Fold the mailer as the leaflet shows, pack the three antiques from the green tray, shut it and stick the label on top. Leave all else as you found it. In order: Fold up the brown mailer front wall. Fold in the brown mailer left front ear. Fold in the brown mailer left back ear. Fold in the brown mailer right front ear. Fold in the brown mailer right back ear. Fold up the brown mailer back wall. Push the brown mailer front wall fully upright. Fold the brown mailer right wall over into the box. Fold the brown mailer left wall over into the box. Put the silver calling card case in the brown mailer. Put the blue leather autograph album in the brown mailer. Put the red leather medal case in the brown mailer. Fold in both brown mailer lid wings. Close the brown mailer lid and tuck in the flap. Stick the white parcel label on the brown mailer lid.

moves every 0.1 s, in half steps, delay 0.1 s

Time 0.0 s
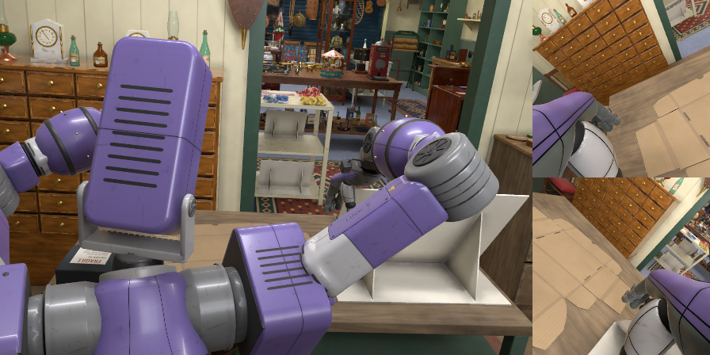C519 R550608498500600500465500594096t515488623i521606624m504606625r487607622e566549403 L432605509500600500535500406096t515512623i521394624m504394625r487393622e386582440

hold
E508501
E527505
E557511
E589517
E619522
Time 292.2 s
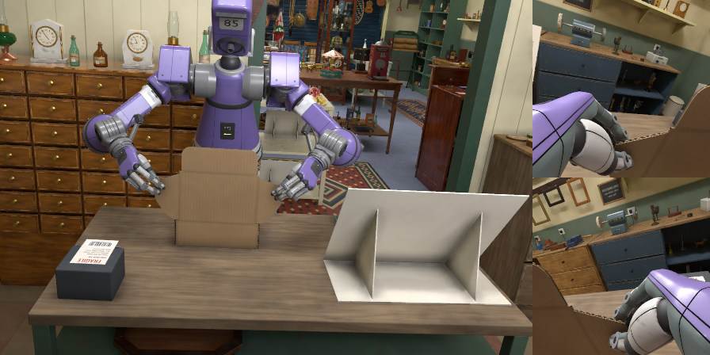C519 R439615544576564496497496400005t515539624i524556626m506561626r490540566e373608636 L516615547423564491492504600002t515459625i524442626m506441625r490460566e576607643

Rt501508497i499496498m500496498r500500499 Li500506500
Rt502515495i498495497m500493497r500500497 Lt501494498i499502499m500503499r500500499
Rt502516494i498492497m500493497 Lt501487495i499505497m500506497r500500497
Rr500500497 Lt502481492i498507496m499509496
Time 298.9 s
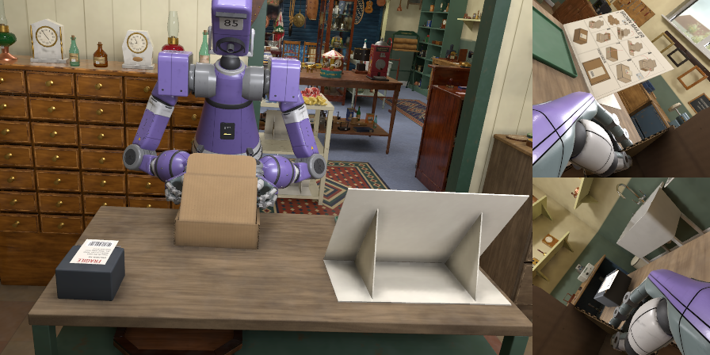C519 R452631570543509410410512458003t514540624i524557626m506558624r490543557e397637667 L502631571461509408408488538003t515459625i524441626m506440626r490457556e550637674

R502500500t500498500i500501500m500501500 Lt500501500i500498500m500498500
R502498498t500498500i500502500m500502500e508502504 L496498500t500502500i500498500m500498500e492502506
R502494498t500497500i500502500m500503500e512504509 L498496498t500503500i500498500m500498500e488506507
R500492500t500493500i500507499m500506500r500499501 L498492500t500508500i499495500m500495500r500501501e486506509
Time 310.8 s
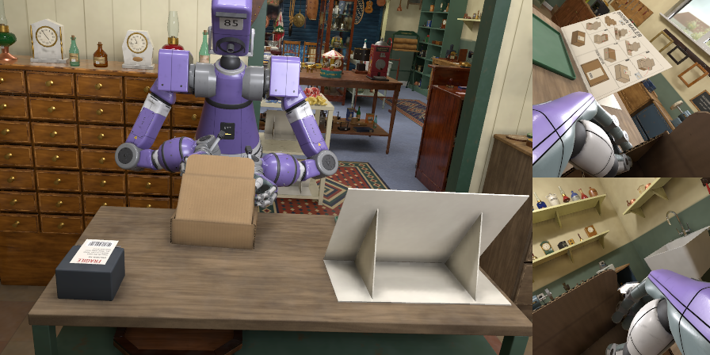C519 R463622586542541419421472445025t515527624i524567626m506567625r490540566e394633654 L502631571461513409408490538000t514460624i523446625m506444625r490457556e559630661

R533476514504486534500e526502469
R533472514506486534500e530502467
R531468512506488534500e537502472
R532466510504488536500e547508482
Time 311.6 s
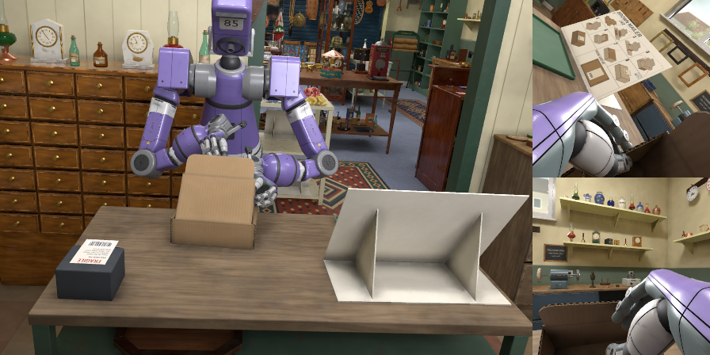C519 R476610591528566430455445430025t515527624i524567626m506567625r490540566e414636645 L502631571461513409408490538000t514460624i523446625m506444625r490457556e559630661

R528466503504488534500e561500483
R522468495504488534500
R519468487504488536500
R517472481506488536500
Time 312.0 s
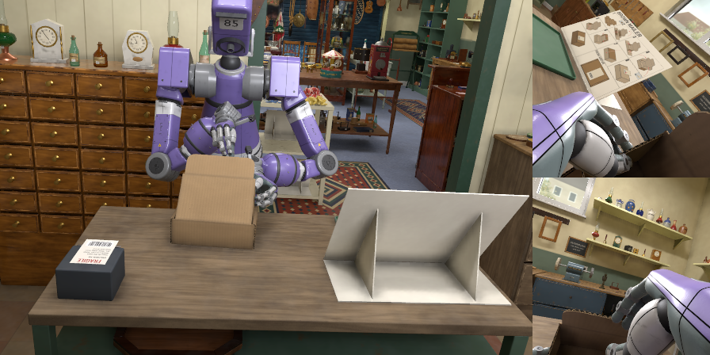C519 R481603592516574434478438425025t515527624i524567626m506567625r490540566e425634639 L502631571461513409408490538000t514460624i523446625m506444625r490457556e559630661

R513474475506488534500
R510480466504488530500
R506486470503492522500e506474462
R503494486501496510500
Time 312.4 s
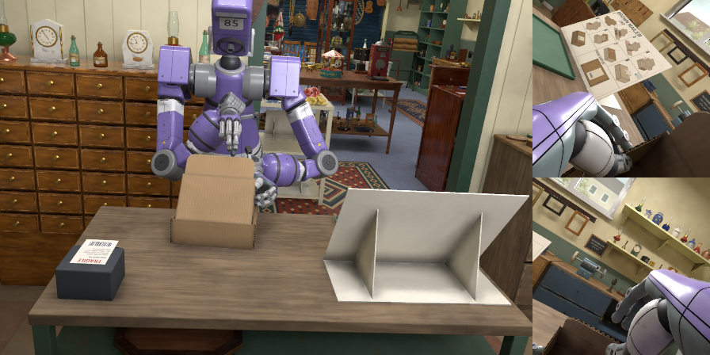C519 R484598586503579438499438421025t515527624i524567626m506567625r490540566e429628630 L502631571461513409408490538000t514460624i523446625m506444625r490457556e559630661

hold
hold
R502516500500508500500
R502530496500514500500
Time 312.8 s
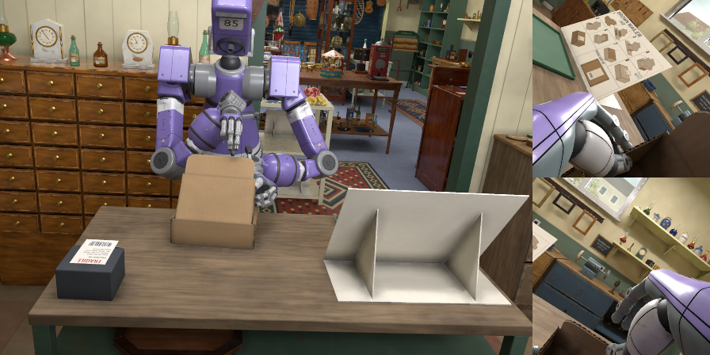C519 R484598585501579439501438421025t515527624i524567626m506567625r490540566e429628630 L502631571461513409408490538000t514460624i523446625m506444625r490457556e560630661

R502528492498512500500
R501516490
R499512488
R499512488
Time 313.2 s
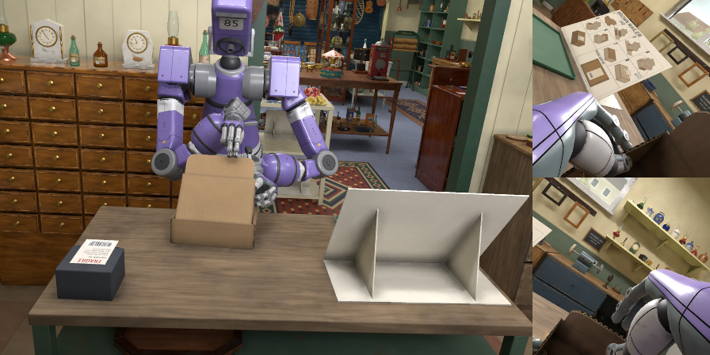C519 R484603583496578438496438422025t515527624i524567626m506567625r490540566e429629631 L502631571461513409408490538000t514460624i523446625m506445625r490457556e560630661

hold
R500502498
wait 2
Rt500504501i500494500m500495500
hold
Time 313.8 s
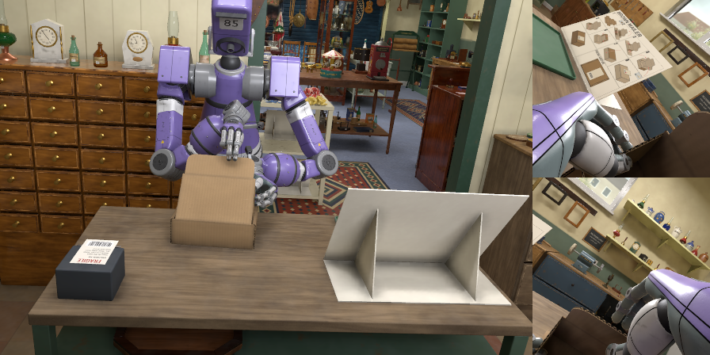C519 R484605582497578438496438422025t515527624i524567626m506567625r490540566e428630632 L502631571461513409408490538000t514460624i523446625m506445625r490457556e560630661

Rt500504500i500493500m500495500
Rt500506500i500493500m500494500
Rt500506500i500493500m500495500
Rt500505500i500493500m500494500
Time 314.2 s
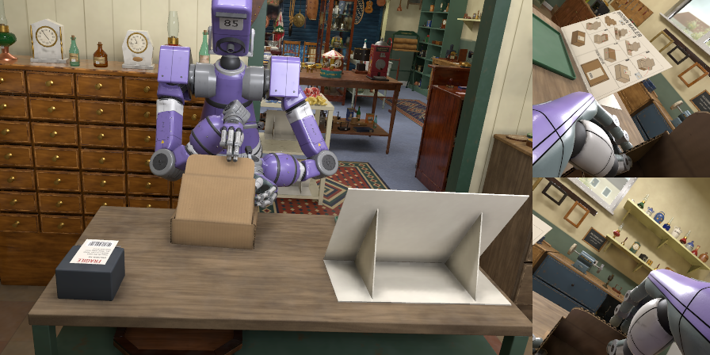C519 R484605582497578438496438422012t515532625i524558626m506560626r490540566e428630632 L502631571461513409408490538000t514460624i523446625m506445625r490457556e560630661

Rt500506500i500493500m500494500
Rt500506499m500494499
Rt500506500i499497499m500495500
Rt500505498i498495498m500498499
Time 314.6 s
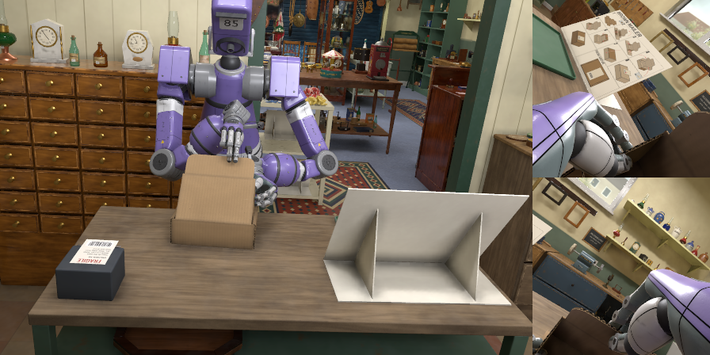C519 R484605582497578438496438422001t515537625i525553626m507554626r490540566e428630632 L502631571461513409408490538000t514460624i523446625m506445625r490457556e560630661

Rt501511496i498492497m499496497r500500498
Rt502517493i497489496m499493496r500500497
Rt502518493m499493496
Rt502518493i497489496r500500497 Lt500493498i499503499m500505498
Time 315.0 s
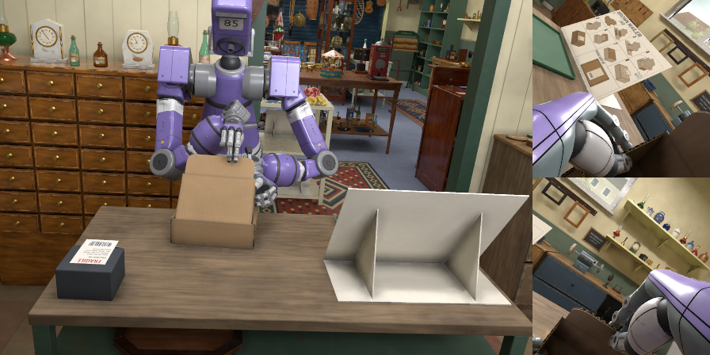C519 R484605582497578438496438422000t515539624i524552626m506552625r490540563e428630632 L502631571461513409408490538000t514460624i523446625m506445625r490457556e560630661

Rr500500497 Lt501500500i500501500m500501500e494506508
Lt500501500i500499500m500499500
Rr500501497 Lt500501500i500498500m500498500
L500500500500500500500t500502500i500498500m500497500
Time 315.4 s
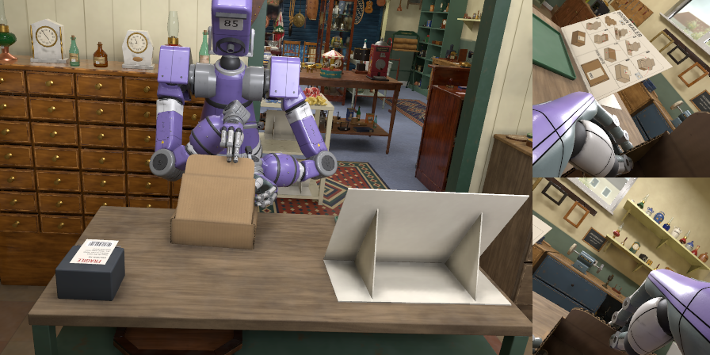C519 R484605582497578438496438422000t515539624i525552626m506552625r490541560e428630632 L502631571461513409408490538003t515462624i523444625m506443625r490457556e559631662

L500500500t500503500i500497500m500497500
Rr500501497 L501498514t500509500i500491500m500492500r500502504e497506520
L504494540t500514500i500486500m500487500r500501505e495512552
L514494549498508500500t500513500r500501505e517502567
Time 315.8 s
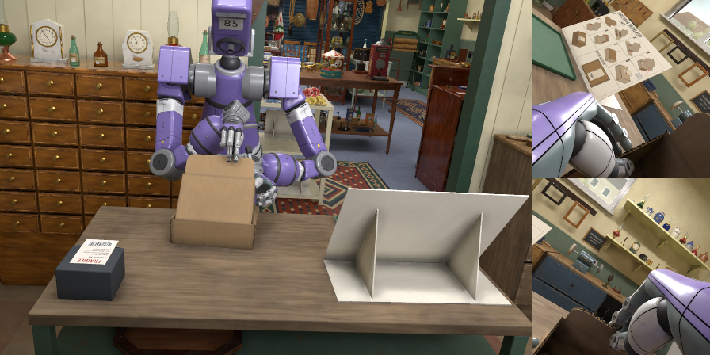C519 R484605582497578438496438422000t515539624i525551626m506552625r490542557e428630632 L502630575461513409408490538019t515470624i523436625m507435625r490458559e558632667

L526496533494522498500i500492500r500501505e549478561
L533498516492530496500r500501505e570458548
L534498506492534496500r500501504e572448540
L532498502492536496500e554456547
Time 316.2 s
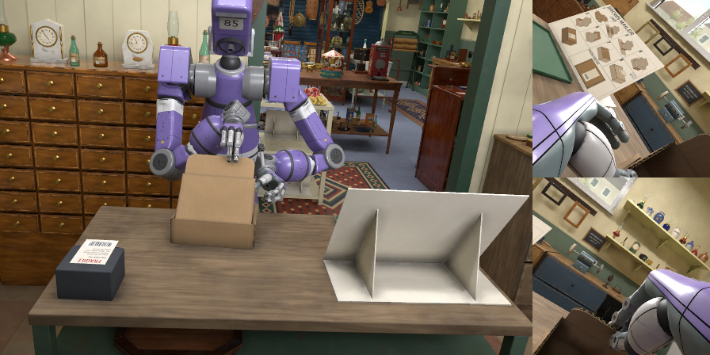C519 R484605582497578438496438422000t515539624i525551626m506552625r490542556e428630632 L508629580444510418417494556035t514478624i523428625m507428625r490459565e571625678

L530498500492536496500e529472562
L528500499492538496500e511486565
L526500499492536496500e499494554
L522500497492536496500e492502536
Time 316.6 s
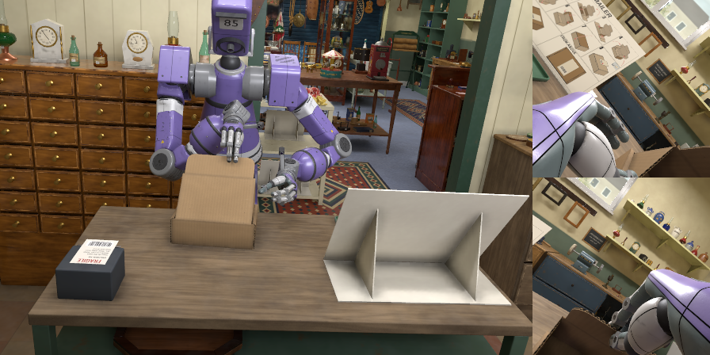C519 R484605582497578438496438422000t515539624i525552626m506552625r490542556e428630632 L513629580424509435435500576035t514478624i523428625m507428625r490459566e575621690

L514500491492536496500e487508517
L507502488492536496500
L501502486492538496500
L495504484492538496500e498508464
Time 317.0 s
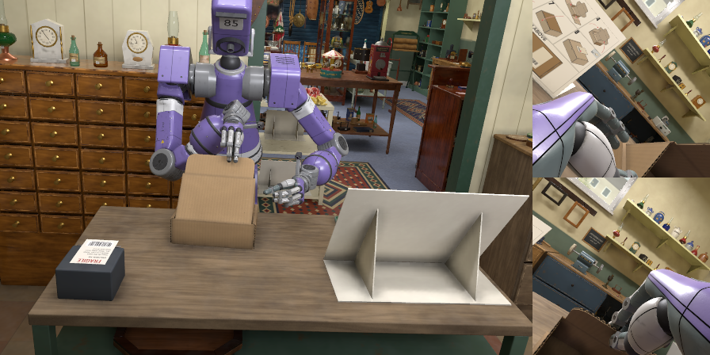C519 R484604582497578438496438422000t515539624i525552626m506552625r490542556e428630632 L514629579410508458458507591035t514478624i523428625m507428625r490459566e572623690

L489504481492536496500e507502450
L485502479492536496500e511496440
L485502477492536496500e511492432
L483504475492536496500e510488426
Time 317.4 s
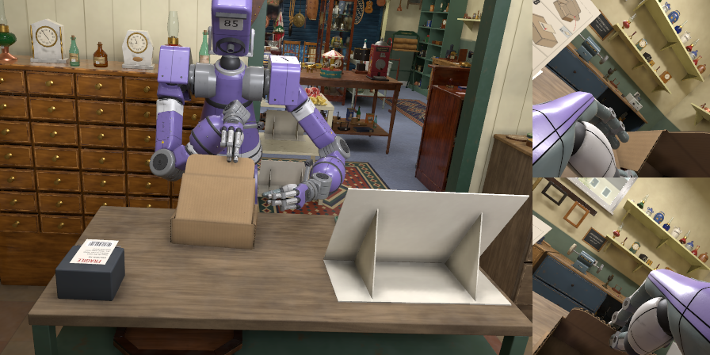C519 R484605582497578438496438422000t515539624i525551626m506552625r490542556e428630632 L511630575402509483484513598035t514478624i523428625m507428625r490459566e574623678

L483506477492536496500e506484424
Ri496488495m500495498r500501499 L481508481494530496500
L479514489496518496500
L478514497
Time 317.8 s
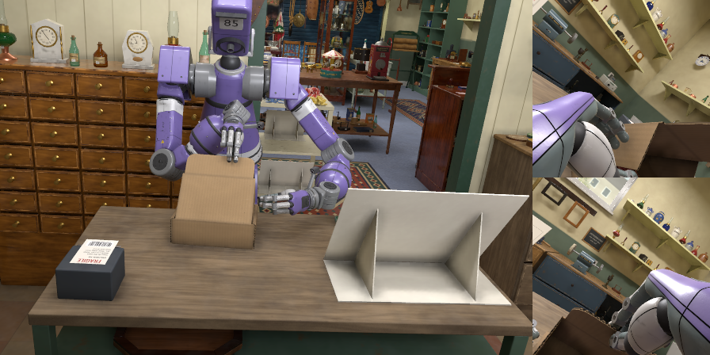C519 R484604582497578438496438422000t515539624i525551626m506552625r490543555e428630632 L507632572401511503506518598035t514478624i523428625m507428625r490459566e573621665

L490508499500502498500
hold
Li500500501
L498500500
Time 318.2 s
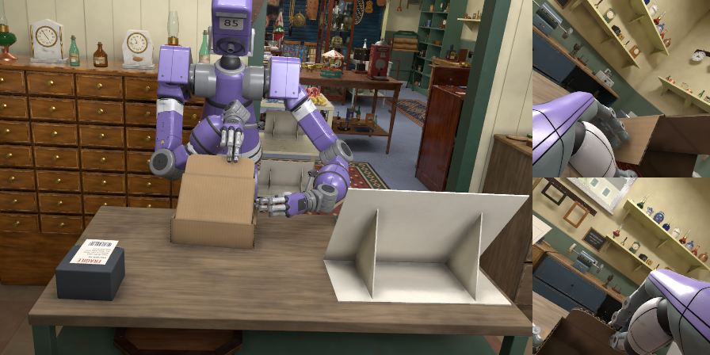C519 R484605582497578438496438422000t515538624i525551626m507552625r490543555e428630632 L506633572401512504506518598035t514478624i523428625m507428625r490459566e572622664

L498504500502498500500
L496510502504498500500
L496514502506496500500
L496514500508496500500
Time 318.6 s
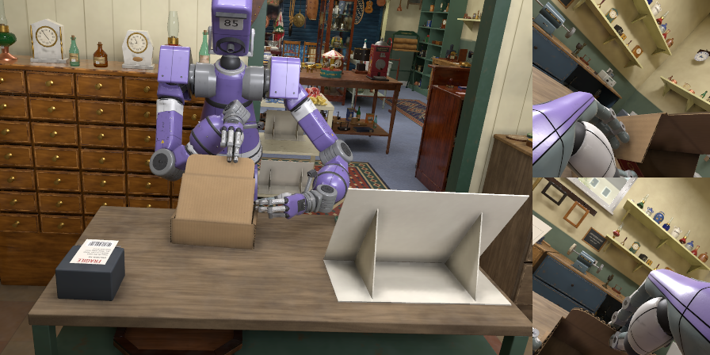C519 R484605582497578438496438422000t515538624i525551626m507552625r490543555e428630632 L505635572401512503505516599035t515478624i524429626m507428625r490459566e572622665

R500506502492500500500 L498512500506496498500
R500516508478498501500 L498508500
R499522514466498502500e447510517 Li501499500m499500500
R497526514462498502500e443508517
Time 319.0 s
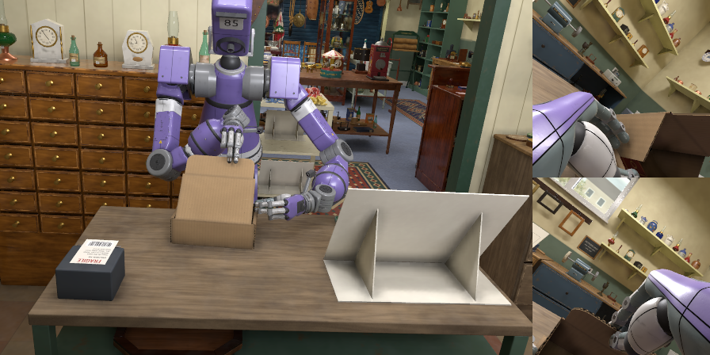C519 R484606583497569427497427432000t515539624i525551626m507552625r490543555e422631634 L505635572401512501503513599034t517478624i523429626m507428625r490459566e573622665

R497528510462498502500e449506517
R500528508462500502500e457504516 Lt497501500
R500530506460500502500e463502512 Li500498500m498501500
R500530504460500502500e470500508
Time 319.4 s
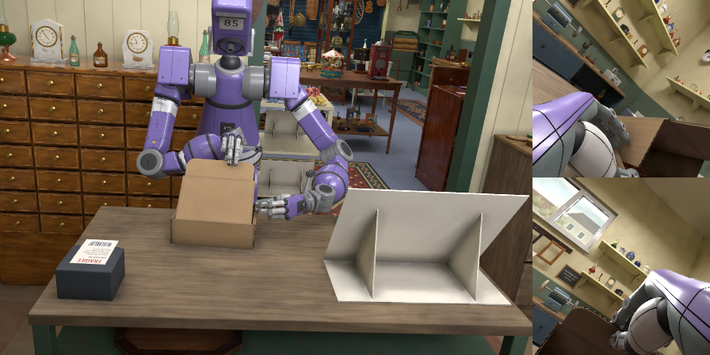C519 R484610586496544410498410456000t515539624i525552626m507553625r490543555e413632638 L505635572401512501503513599034t516477624i524429625m507427625r490459566e573622665

R500530500462500502500e478498503
R500530498462500502500
R500532496462500504500 Lt497502500m498502499
R500530494462500504500
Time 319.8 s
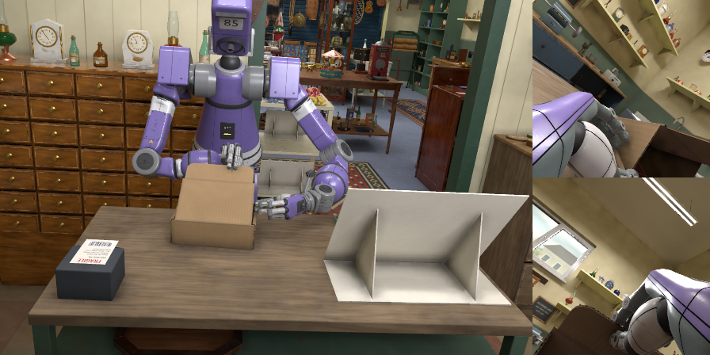C519 R483615587496517402499401483000t515540624i525552626m507553626r490543555e410632638 L505635572401512501503514599036t516477624i524427625m507426626r490459566e573622665

R502524492470498502500t502516494i495486494m499493496 Lm498504499
R502514494486498501500 Lt497502501
Lm498505499
R502504492500500500500 Lt497503501i500501500m499506499
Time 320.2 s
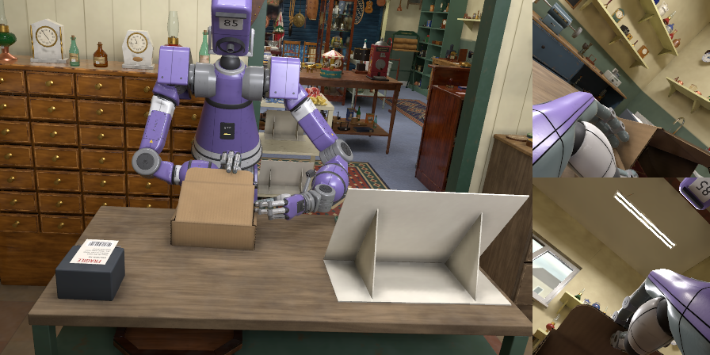C519 R483617587496503400500400497000t514540624i525552626m506553625r490543555e410632638 L505635572401512501503514599036t515478625i524427625m506426626r490459566e573622665

hold
Lm499507498
R502502494 Lt498503499
R500500500 Lm499507498
R500500502 L498504502
R500500502 L498498502500500500500m499507498
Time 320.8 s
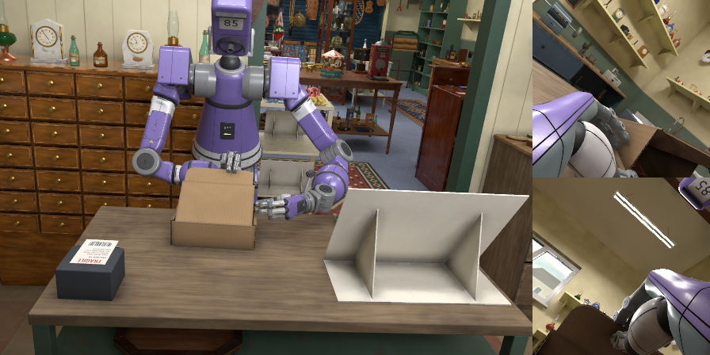C519 R483617587497504400500400496000t515540624i525552626m506553625r490543555e410632638 L505635572401512501503514599036t515479624i523429625m506427626r490459566e573622665

L498496496498498500500m499507498
L497498484496494500500i501499500
R500500498 L497502480496492500500t500499501
L497508488m500497501
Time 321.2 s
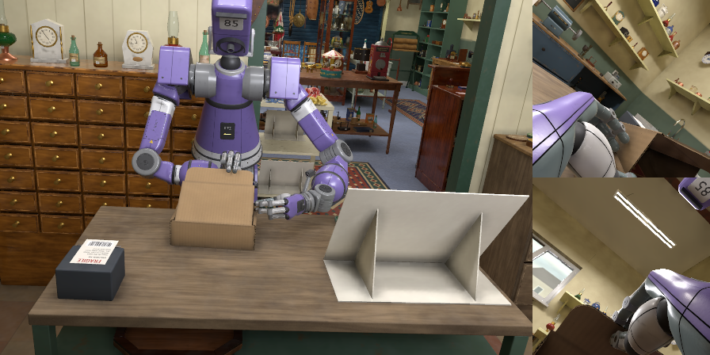C519 R483617587496504400500400496000t515540624i525552626m506553625r490543555e410632638 L505635570401512498500516599035t514481624i524429625m505433624r490459566e571623665

L500512496t499497500m501495501
L500518498t499496499m501494502
L500518498t498496499i499500500m500493502
L500516498502500498500t497496499m499493502
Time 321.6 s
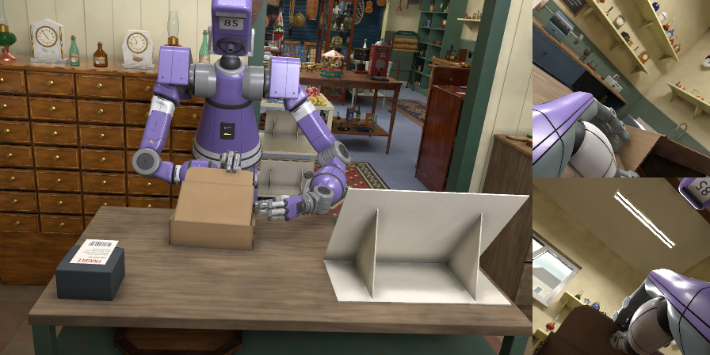C519 R483616587496504400500400496000t515540624i525552626m506553625r490543555e410632638 L504635569401511497499517599036t517481625i524428625m507432624r490459566e570624664

Lt495495499m499492502
Lm499492503
Lt494495499m498492503
Rt503515495 Lm498494503
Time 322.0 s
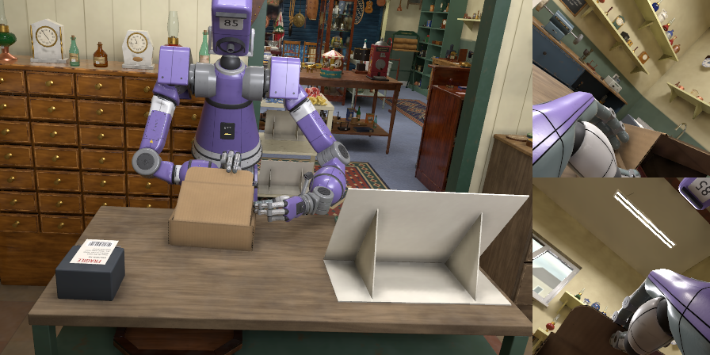C519 R483616587496504400500400496000t515540624i525552626m506553625r490543555e410632638 L504636570401511497499517599035t518479624i523428625m508428625r490459566e570624664

Lt493496499
R500500498 Lm497494503
Lt492496499
hold
Lt492496499m497494502
Lt491496499
Lm497494502
L502516498
R500502496 L502516502t491496498m497495502
R500506494498500500500
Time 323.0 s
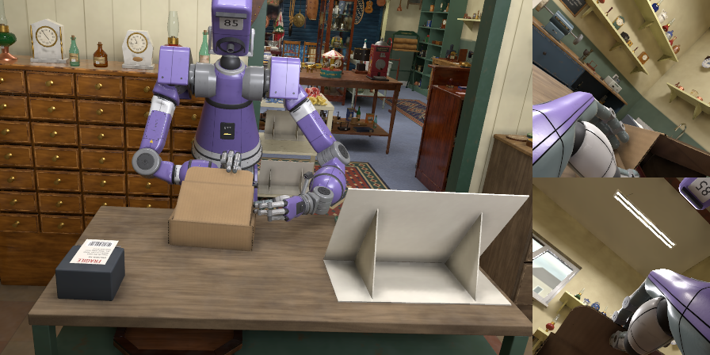C519 R483616587496504400500400496000t515540624i525552626m506553625r490543555e410632638 L504635570401511497499517599035t516477625i523428625m506427626r490459566e570624665

R500510494 Lt490497498
R500516492498500502500
R501516488 Lm497498501
R499516488 Lt490498499
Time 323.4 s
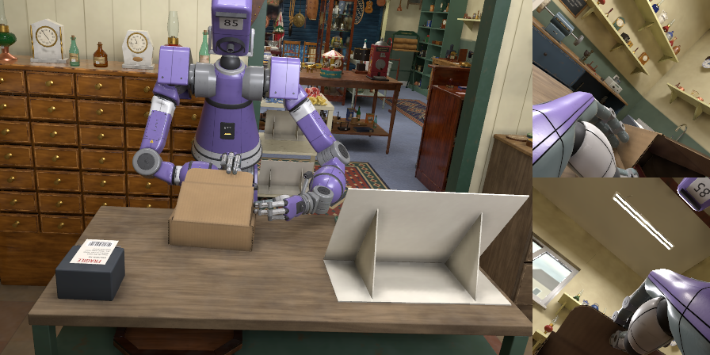C519 R483618587496502400500400498000t515540624i525552626m506553625r490543555e410632638 L505635570401511496498517599034t516475624i523428625m506424626r490459566e570624665

R499514488 Lt490500499m498501500
R499514488502500500500i495485494 Lt490501499m498502500
R499514486504500500500 Lm498503500
R499516482506500500500 Lt490503500m498504500
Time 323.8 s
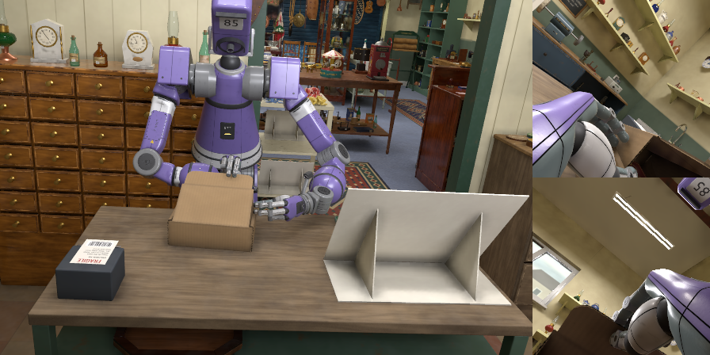C519 R484620586497503400499400497000t515541624i523553626m506554625r490543555e410632639 L505635570401511496498517599034t516475624i523428625m506423626r490459566e570624665

R497518480506502500500 Lm499505500
R497516480 Lt490504500m499506499
R499512482504500502500e501496490 Lt490505500m499508499
R501510484 Lt491506500m499509498
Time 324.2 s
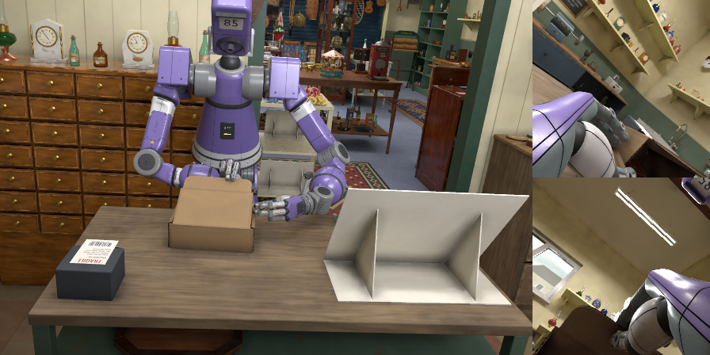C519 R483623584496505400499400495000t514540624i522553626m506554625r490543555e410632638 L505635569401511496498517599034t514475624i523428625m506423627r490459566e570624665

R501512484504500500500 Lm499510498
Lt492507499m499511497
Lt492508500
Lt492509500m499509497
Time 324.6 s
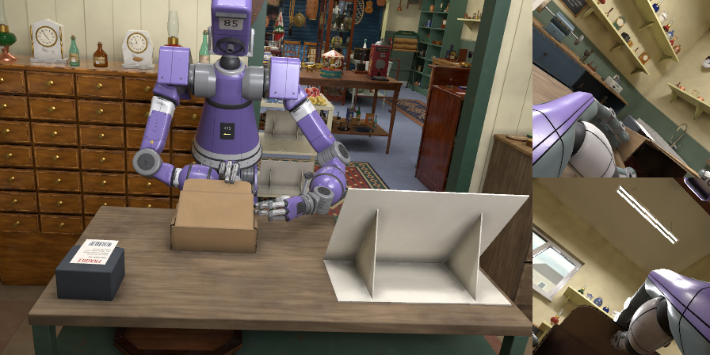C519 R483624583496506400499400494000t513540624i522552626m506553625r490543555e410632638 L505635569401511496498517599032t514475624i523428625m506426626r490459566e570624665

hold
L498512504t492513500i501497500m498506497
R500498492502490502500 L504502504t493520500i501490501m498499498
R496490494502482502500 L512490503500502496500t493527499i501483500m498493498
R496484492 L516480491496506492500t498519499i500483500m499492499
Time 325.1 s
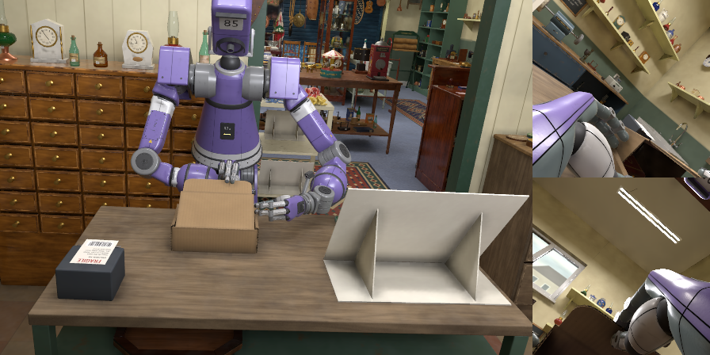C519 R483623583503507400500400493000t514540624i522552626m506553625r490543555e407631637 L506635570401512497499516599055t508492624i524420626m505425624r490459566e572622665

R498484492500496500500 L517476479489510485500t506502500i500492499m500492500
R500484492 L518482471485516479500t507493501i500501500m501494501
R500484492 L516488469481520473500t506491501i500504500m502497501
R500484492 L516490467481520471500
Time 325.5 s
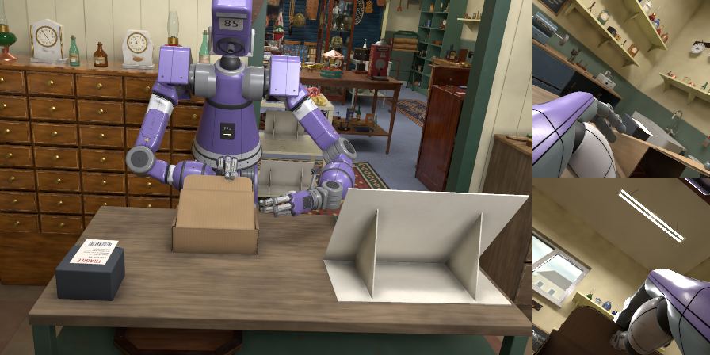C519 R483619581505507400500400493000t514540624i522552626m506553625r490543555e405629636 L509631565404526506513526596063t514493624i524414625m506416625r490459566e574617656

R500484492 L516490467481520473500
R500490496 L514490467481520473500i500501500
L514490467479520473500
L512490467479518473500
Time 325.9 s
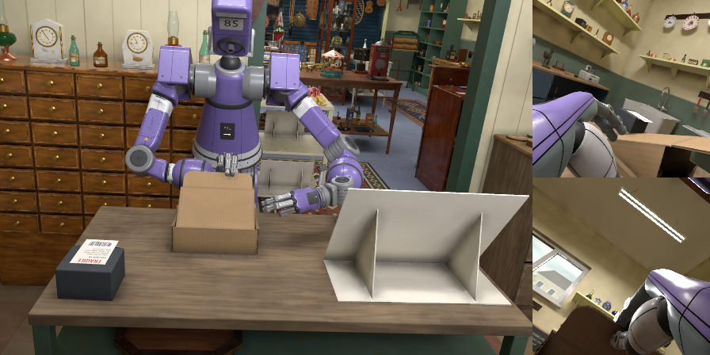C519 R483617580505508400500400492000t514540624i522552626m506553625r490543555e405629635 L513630558413546514533535588060t515491624i524415625m507416625r490459566e573611644

L510490468481518473500
L506490468481520471500
L500492468479520471500
L494494468479520471500
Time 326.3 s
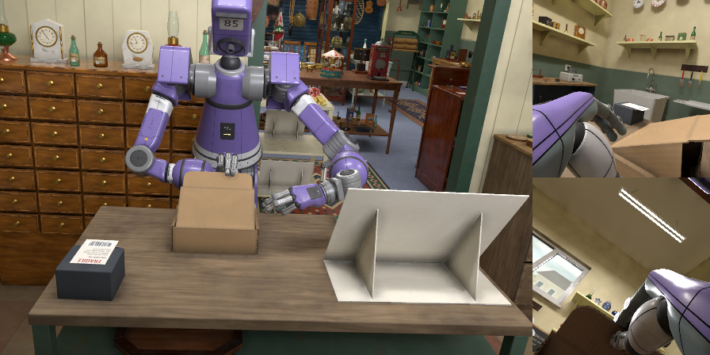C519 R483617580505508400500400492000t514540624i522552626m506553625r490543555e405629635 L515628551426565518552538576060t515491624i524416625m507416625r490459566e569604632

L485498471481520473500
L475498473479520473500
L469500472479520473500
L463502472479520471500
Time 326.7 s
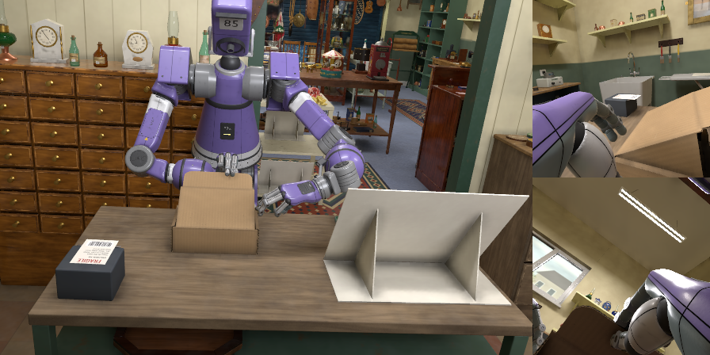C519 R483617580505508400500400492000t514540624i522552626m506553625r490543555e405629635 L511629545444581517570536561060t515491624i524416625m507416625r490459566e562598622

L459502474481518473500
Rt503515494i499486494 L457502474481518473500
L457504474479520473500
L457504476479520473500
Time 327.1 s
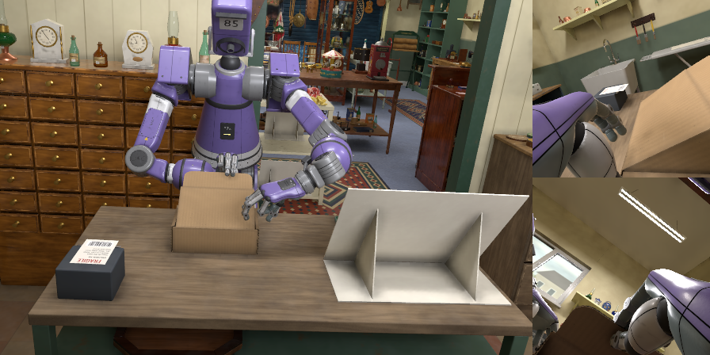C519 R483617580504508400500400492000t515539624i525552626m506553625r490543555e405629635 L502630539464593511585528545060t515491624i524416625m507416625r490459566e553592614

Ri496488495 L457504476481518473500
L457504474479518473500
L457506476479520473500
L457514480481520473500
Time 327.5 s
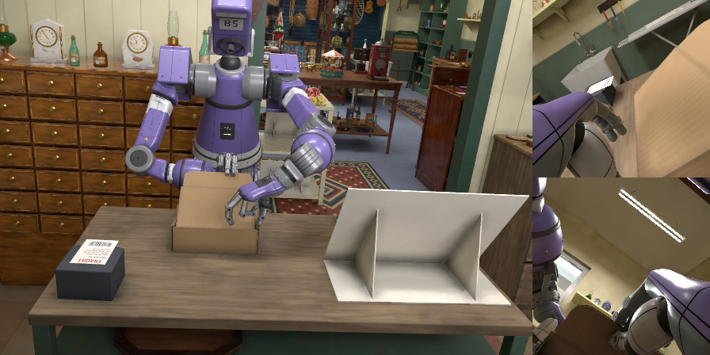C519 R483617581505507400500400493000t515539624i525552626m506553625r490543555e405629635 L494631533484599501595516529060t515491624i524416625m507416625r490459566e543587608

L457526484481518475500
L462542492483514479500
L470552500487512483500
L477548511493508490500
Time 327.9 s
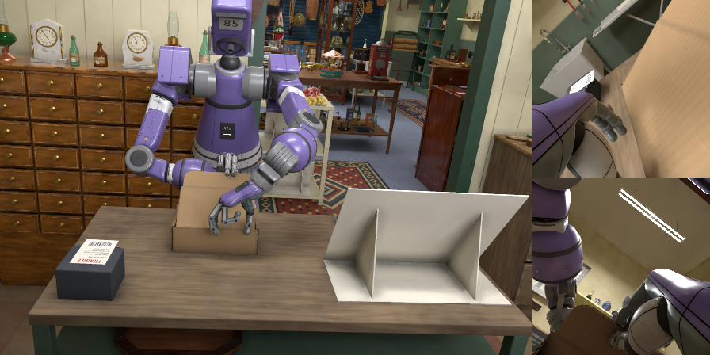C519 R483617581505507400500400493000t515540624i525552626m506553625r490543555e405629635 L487639531499599490599502516060t515491624i524416625m507416625r490459566e534587606

L489534513496504494500
L495518510
hold
hold
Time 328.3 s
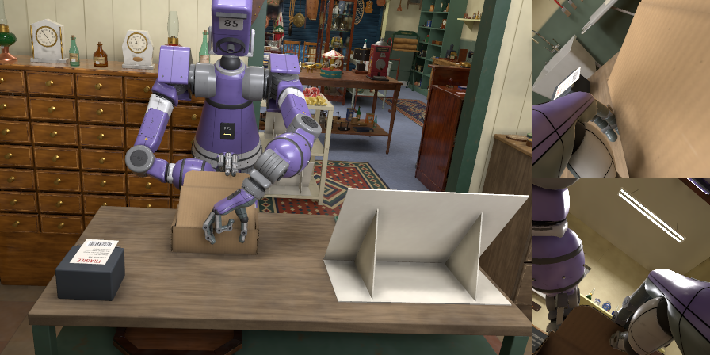C519 R483617581505507400500400493000t515540624i525552626m506553625r490543555e405629635 L485643533502599488599500515060t514491624i523416625m507416625r490459566e534589607

hold
Lt502500500
R500504494498500500500
R501508490496500500500 Li502500501
R501512488494500500500 Lt503500500
R501516484t502513495i496486494
